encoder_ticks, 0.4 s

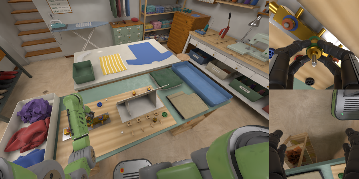R joints 85 -48 83 74 125 141 -50, 106 -496 159, 0 0 -100, 0 100 0, 126, tips 18 -74 147, 18 74 147, -18 74 147, -18 -74 147. L joints 17 -1 26 89 118 150 68, 461 311 106, 0 0 -100, -84 55 0, 11, tips 19 13 146, 18 -14 145, -18 -13 146, -18 14 146. Torso joints 806. Base. Camera 109 -8 829, 64 -7 -76, -10 -99 0
3017,1496,2996,2894,3475,3649,1483,126,18,-74,147,18,74,147,-18,74,147,-18,-74,147,2238,2041,2339,3060,3391,3757,2822,11,19,13,146,18,-14,145,-18,-13,146,-18,14,146,806,0,0,2048

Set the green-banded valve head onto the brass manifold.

3017,1497,2996,2894,3475,3649,1483,126,18,-74,147,18,74,147,-18,74,147,-18,-74,147,2240,2049,2308,3066,3423,3718,2852,0,18,5,142,19,0,140,-17,-2,141,-17,2,142,806,0,0,2048
